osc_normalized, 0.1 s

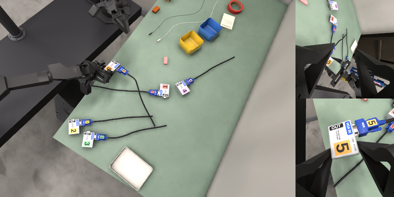R 346 139 103, 13 66 -74, 98 1 18, 49. L 352 271 284, 76 -26 -60, 35 -62 70, 44. Camera 732 -132 992, -16 30 -94, 78 63 7

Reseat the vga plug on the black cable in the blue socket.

[0.003, 0.012, -0.108, 0.025, 0.093, -0.075, -0.19, 0.000, 0.000, 0.000, 0.000, 0.000, 0.000, -0.33]
